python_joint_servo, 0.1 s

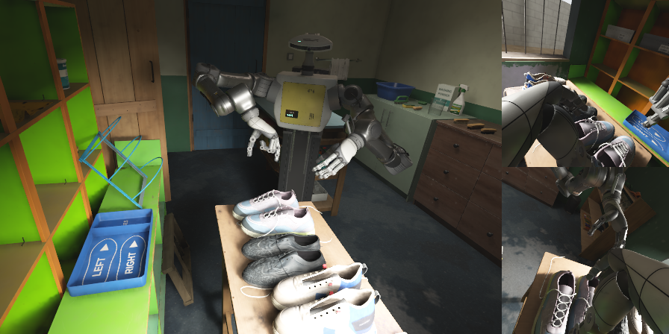R joints 93 49 -90 74 -47 60 116, 656 -57 450, 7 -6 -100, -8 99 -7, 58, tips 10 0 134, 16 102 136, 7 47 80, -11 43 71. L joints 31 43 -18 125 51 -67 77, 640 145 441, 7 -76 -64, -100 -9 0, 83, tips 11 -2 134, 25 -101 135, 6 -101 135, -11 -101 131. Torso joints 684. Base. Camera 1623 179 869, -87 -25 -43, -30 95 5
right.servo_j([1.626, 0.852, -1.570, 1.297, -0.828, 1.042, 2.024])
right.gripper.move(0.058)
right.move_thumb(0.010, 0.000, 0.134)
right.move_index(0.016, 0.102, 0.136)
right.move_middle(0.007, 0.047, 0.080)
right.move_ring(-0.011, 0.043, 0.071)
left.servo_j([0.548, 0.758, -0.322, 2.182, 0.888, -1.170, 1.350])
left.gripper.move(0.083)
left.move_thumb(0.011, -0.002, 0.134)
left.move_index(0.025, -0.101, 0.135)
left.move_middle(0.006, -0.101, 0.135)
left.move_ring(-0.011, -0.101, 0.131)
torso.move(0.684)
base.move(0.000, 0.000, 0.000)

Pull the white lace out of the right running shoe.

right.gripper.move(0.059)
right.move_thumb(0.010, 0.001, 0.134)
right.move_middle(0.007, 0.048, 0.080)
left.servo_j([0.548, 0.758, -0.322, 2.182, 0.889, -1.170, 1.349])
left.move_thumb(0.010, -0.002, 0.134)
left.move_middle(0.006, -0.102, 0.135)
base.move(0.007, -0.059, 0.078)
